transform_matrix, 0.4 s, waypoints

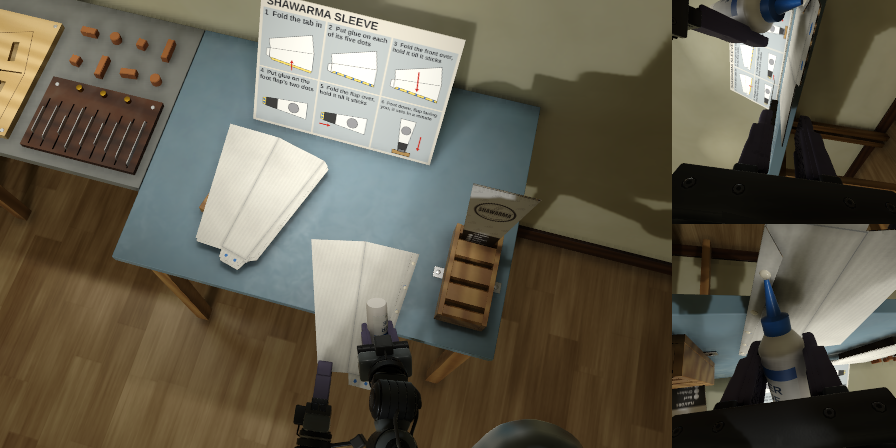R 457 13 831, 72 5 -70, -7 100 0, 39. L 394 119 781, 99 -17 0, 0 0 -100, 26. Base. Camera 214 98 2091, 35 -1 -94, -3 -100 0
right matrix: -0.694 -0.067 0.717 0.457 -0.046 0.998 0.049 0.013 -0.719 0.001 -0.695 0.831; gripper: 0.039
left matrix: -0.167 0.003 0.986 0.394 -0.986 0.000 -0.167 0.119 0.000 -1.000 0.003 0.781; gripper: 0.026
base: 0.000 0.000 0.000

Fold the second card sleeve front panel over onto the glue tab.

right matrix: -0.697 -0.082 0.712 0.428 -0.055 0.997 0.061 0.039 -0.715 0.003 -0.699 0.846; gripper: 0.001
left matrix: -0.157 0.005 0.988 0.394 -0.988 -0.001 -0.157 0.119 0.000 -1.000 0.005 0.782
